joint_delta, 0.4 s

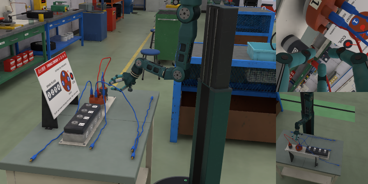R joints 46 -3 104 10 -76 -27, 450 -272 988, 86 -32 -38, 38 -9 92, 29, tips 0 -23 153, 20 11 152, -20 11 152. Torso joints 831. Base. Camera 806 1680 1659, -25 -91 -34, -97 25 3

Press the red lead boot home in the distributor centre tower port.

R498729328423201186501i500500500m500500500 B500500500
